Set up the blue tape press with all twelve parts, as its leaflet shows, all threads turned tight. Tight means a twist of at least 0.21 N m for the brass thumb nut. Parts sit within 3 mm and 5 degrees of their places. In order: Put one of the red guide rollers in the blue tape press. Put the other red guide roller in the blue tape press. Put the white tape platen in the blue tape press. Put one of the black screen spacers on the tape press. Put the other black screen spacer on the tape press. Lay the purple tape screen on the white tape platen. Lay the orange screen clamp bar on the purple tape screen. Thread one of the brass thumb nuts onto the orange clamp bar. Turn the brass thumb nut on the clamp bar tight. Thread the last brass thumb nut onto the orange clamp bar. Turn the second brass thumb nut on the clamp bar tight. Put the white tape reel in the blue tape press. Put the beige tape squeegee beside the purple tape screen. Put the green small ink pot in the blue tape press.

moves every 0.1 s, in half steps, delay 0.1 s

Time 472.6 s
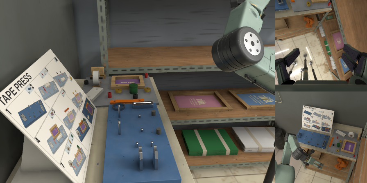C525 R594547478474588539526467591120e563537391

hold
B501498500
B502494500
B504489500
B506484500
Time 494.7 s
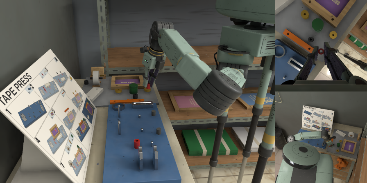C525 R510595476480595522574500567016e551563384

R498492394497472500500
R499490392499472501500
R501490394499474501500
R499492392499472501500
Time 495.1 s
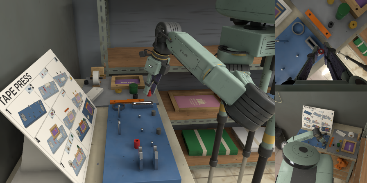C525 R510593453475595517558501581016e571569375

R499492392500472503500
R501490394500472503500
R501490394500472503500
R499492395498474504500e575490503
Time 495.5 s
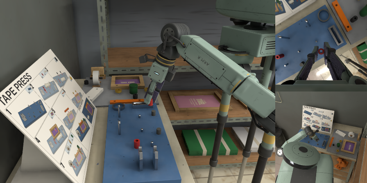C525 R510591429470595512540501592016e590574372

R499492395498474504500e576484504
R501492397501474504500
R499496404501476504500
R500500411501476504500
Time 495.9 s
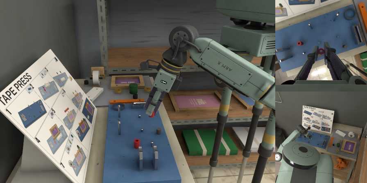C525 R510589406465593507522501598016e605574373

R500506417500478506500
R500516434501484504500
R499524456500490503500
R500524480499494501500
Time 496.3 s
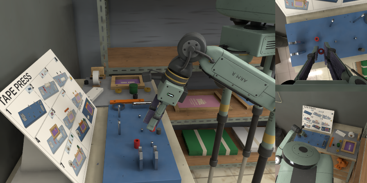C525 R510592390462592503508500600016e611577374

R500518494
R499512501
R499506501
R500502500
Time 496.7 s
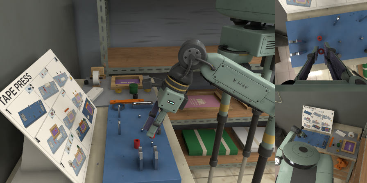C525 R510595388461592502506500600016e613580374

hold
hold
R501504501500500503500
R501508501501500504500
R500514500501500504500
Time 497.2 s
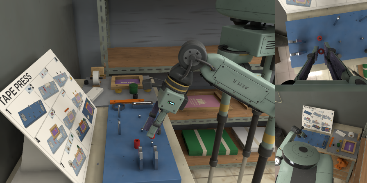C525 R510596388461592502506500600016e614581374

R500518500
R500520500501500501500
R500520500
R500518500
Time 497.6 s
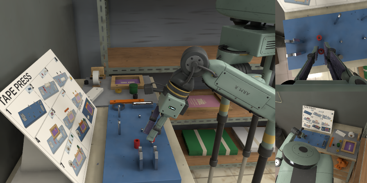C525 R510599388459591503506500600016e615585375

R500518500
R500518500
R500514500
R500508500
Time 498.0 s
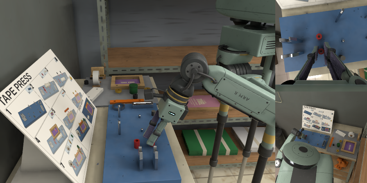C525 R510603388459591503506499600016e616587375

hold
hold
R500502500500500500512
hold
hold
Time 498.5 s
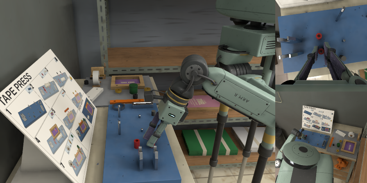C525 R510604388458591503506499600016e616588375

hold
hold
hold
R500492500
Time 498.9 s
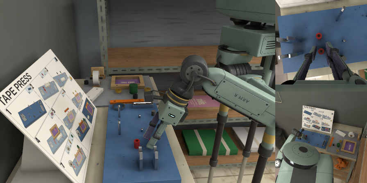C525 R510604388458591503506499600028e616588375

R500482500
R499464501500500500539
R497444506501498499500
R487440521503492497500
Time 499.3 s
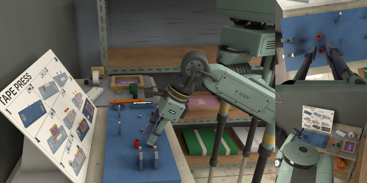C525 R510600388458591503506499600028e616585375

R469452546506484494500
R456470564509476492500
R449482574510470490500
R445488584510468490500
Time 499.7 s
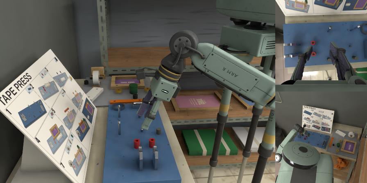C525 R504590397462592502494495600058e605573373

R445492584510468490500
R445496584510468493500e409454512
R442496584510468496500e409460518
R443496585510466496500e409460524
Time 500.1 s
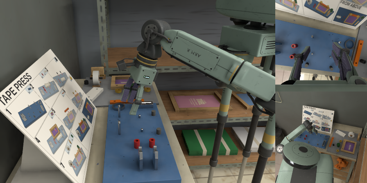C525 R492588416469595500469490594067e585560374

R442498586510466496500
R443500585510466499500
R443500585508466500500
R443500585510468499500
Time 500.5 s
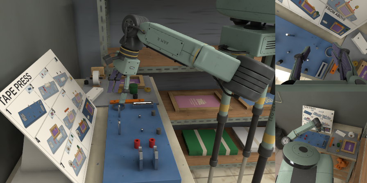C525 R479587435472596499445485582067e565551381

R442502584510468496500
R442502584510466493500e410486562
R445502584507466490500e401512564
R447504581507468487500e405516569
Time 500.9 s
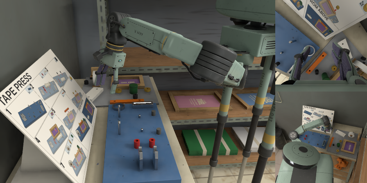C525 R466587454476597499426482564067e546545393

R449508577507470485500e418504576
R450510575506470483500e425502583
R453514573505470485500
R456524567503472486500
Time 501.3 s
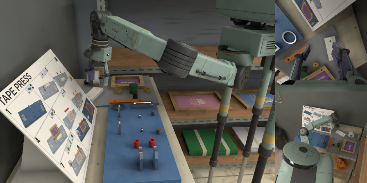C525 R455589471489599499411490544067e526547411

R462536556502478487500
R469544543502484490500
R483546525502490496500
R493540510e494508506
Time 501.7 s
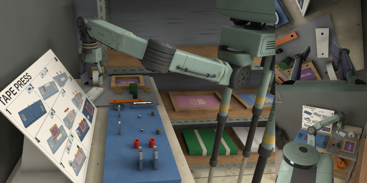C525 R447596484500600500404500527067e515551427

R499530501500498500500
R500516500
R500510500
hold
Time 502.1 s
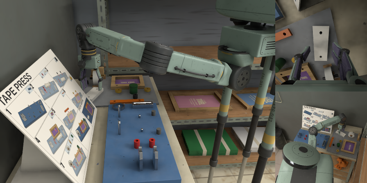C525 R446603485500600500403501525067e514552427

hold
hold
R500506497
R500514497
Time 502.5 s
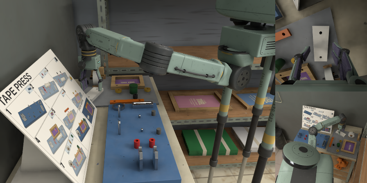C525 R446603485500600500403500525067e514553427

R500524497500502500500
R500526497
R501522499
R500516500
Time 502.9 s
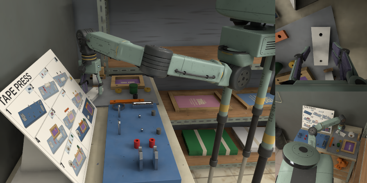C525 R446608484500600500403500526067e514555426

R500508500
hold
R500500500500500500470
hold
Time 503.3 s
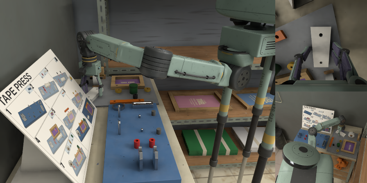C525 R446610484500600500403500526067e514556426

R500500500
hold
hold
hold
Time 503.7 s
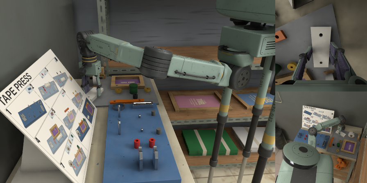C525 R446610484500600500403500526050e514556426

hold
hold
R500488500
R500474500
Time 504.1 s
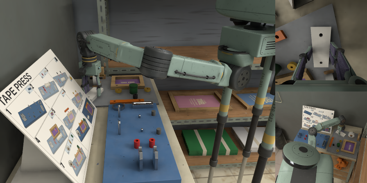C525 R446610484500600500403500526049e514556426

R500458500
R504448499500500503500
R517446489501498507500
R534450478500496511500
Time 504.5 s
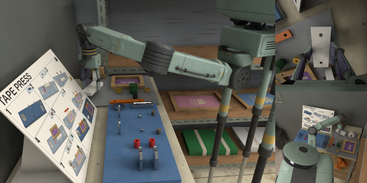C525 R447600484498600500403499525049e515552426

R552460467500494517500
R566474459501494521500e561490414
R576484452504492524500e570514400
R580490448504492524500e581512403
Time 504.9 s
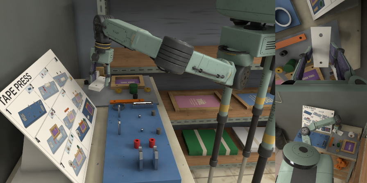C525 R459593476483599500404484521049e526546412

R583492442501492524500e592504411
R582494441500490520500
R581496434500490514500
R575496431500490508500
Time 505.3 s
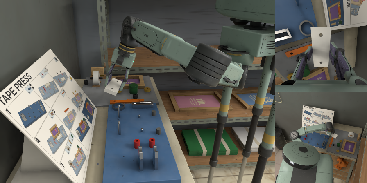C525 R477591464466594499407466514049e546547392

R571498427500488503500
R568500421499488496500
R558502416499488487500
R549502412502486479500
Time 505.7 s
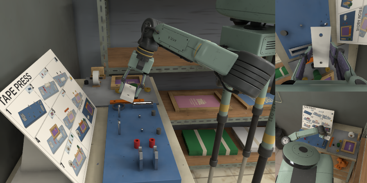C525 R493591447465593496407465507049e567550381

R536502413505486473500e554504487
R526502417506488469500e535498494
R519506424508490468500
R513514435508490470500
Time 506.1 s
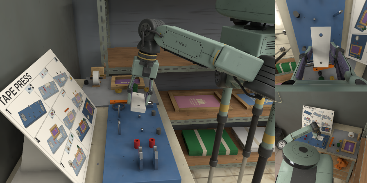C525 R500591428485599497401484497049e580551377

R508524451503492477500
R505530470500496486500
R502528484
R500520494
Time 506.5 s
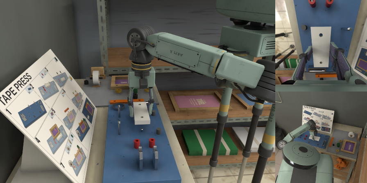C525 R502597419500600500400500492049e580553377

R500510500500500500500
R500506500
hold
hold
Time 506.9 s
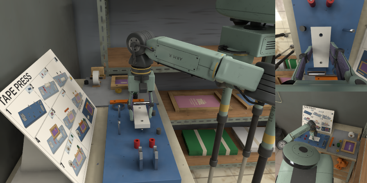C525 R502600419500600500400500492049e580554376

hold
R501504501
R500510500
R500514500
R500516500
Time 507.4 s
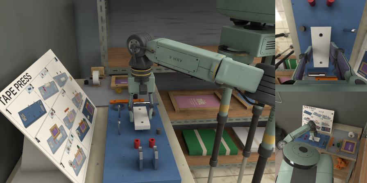C525 R502601419500600500400500492049e580555376

R500516500
R500516500
R500514500
R500510500
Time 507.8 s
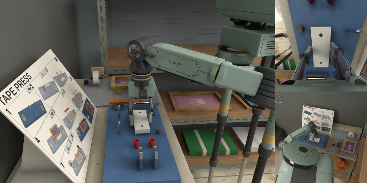C525 R502605419500600500400500492049e580556376

R500506500
hold
R500500500
hold
R500500500501500501510
hold
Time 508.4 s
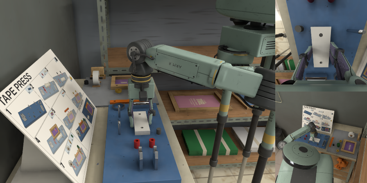C525 R502606419500600500400500492049e580557375

hold
hold
R500498500
R500488500
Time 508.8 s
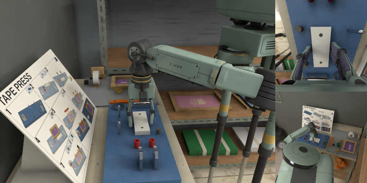C525 R502606419499600500400499492059e581557375

R500472500500500500479
R500448503e493480507
R496434507499502501500e487474510
R481436526500512506500
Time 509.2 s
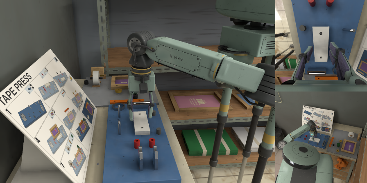C525 R502598419499600500400499492048e580555376

R465446547498522510500
R453462564497528514500
R448476572497532517500
R448488575494534517500
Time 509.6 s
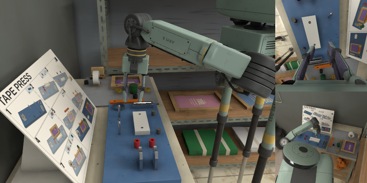C525 R494587430490600500401491509039e572549379

R446492574494534517500
R446496577493534515500e434498527
R445496578494534514500
R443496579493536513500
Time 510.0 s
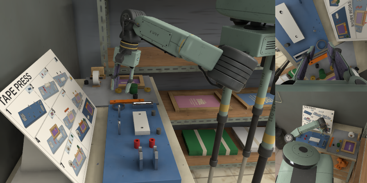C525 R482585447479598498408481535038e558547385

R443496579491536511500
R443498582491536508500
R442500584491536505500
R442500584490536504500
